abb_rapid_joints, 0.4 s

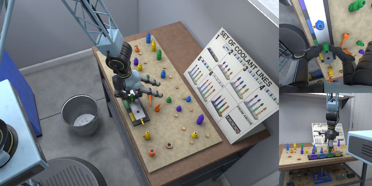R joints -29 38 -26 130 56 14 -19, 578 49 79, 13 -4 -99, 90 -42 13, 15, tips 0 -19 175, 30 126 155, 0 19 178, -30 126 155. Torso joints 582. Base. Camera 298 -450 957, 30 47 -83, 84 -54 0
MoveAbsJ [-29.5,38.0,-25.6,129.5,55.5,14.3,-19.1], vmax, fine, tool0;
g_MoveTo 14.7;
Set_thumb [0.0,-19.4,175.5];
Set_index [30.3,126.2,155.5];
Set_middle [0.0,18.6,177.8];
Set_ring [-30.3,126.2,155.4];
Set_torso [581.7];
Set_base [0.0,0.0,0.0];

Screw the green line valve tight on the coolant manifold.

MoveAbsJ [-44.4,44.5,-41.7,127.2,59.6,24.3,13.5], vmax, fine, tool0;
g_MoveTo 0.4;
Set_thumb [0.0,7.7,162.5];
Set_index [30.3,126.1,155.6];
Set_middle [0.0,-23.6,154.0];
Set_ring [-30.3,126.5,155.2];
